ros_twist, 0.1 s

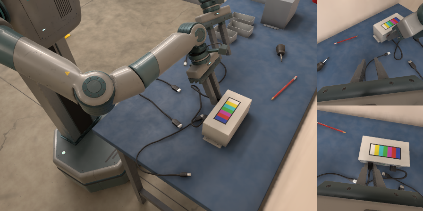R 708 106 47, 42 -3 -91, -10 -100 -1, 19. L 656 286 101, 49 -29 -82, -51 -86 0, 34. Camera 878 -471 730, -38 51 -77, 85 52 -8

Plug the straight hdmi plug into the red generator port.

right_twist: {linear: {x: -0.019, y: -0.005, z: -0.002}, angular: {x: 0.00, y: 0.00, z: 0.00}}
right_gripper: {position: 0.000}
left_twist: {linear: {x: 0.003, y: -0.001, z: -0.001}, angular: {x: 0.00, y: 0.00, z: 0.00}}
left_gripper: {position: 0.034}
